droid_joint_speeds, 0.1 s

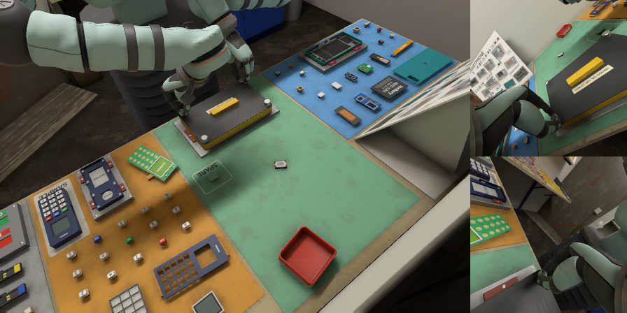R joints 85 32 -90 90 150 -117 -92, 374 -87 45, 0 -1 -100, -91 -42 0, 3, tips 13 29 104, 13 50 105, 6 37 53. L joints 49 36 -66 131 74 -147 156, 375 91 46, 0 0 -100, -97 -25 0, 4, tips 14 -27 104, 13 -50 106, 5 -37 54. Torso joints 240. Base. Camera 866 -229 500, -53 29 -80, 57 81 -9

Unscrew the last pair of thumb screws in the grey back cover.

[0.00, 0.00, 0.00, 0.00, 0.00, 0.00, 0.00, 1.00, -0.009, -0.056, 0.015, -0.005, 0.049, 0.015, 0.000, 0.000, 0.000, -0.01, -0.01, -0.01, 0.00, 0.00, -0.01, 0.01, 0.97, 0.000, 0.025, 0.005, -0.005, -0.030, 0.010, 0.000, 0.000, 0.000, 0.000, 0.000, 0.000, 0.00]
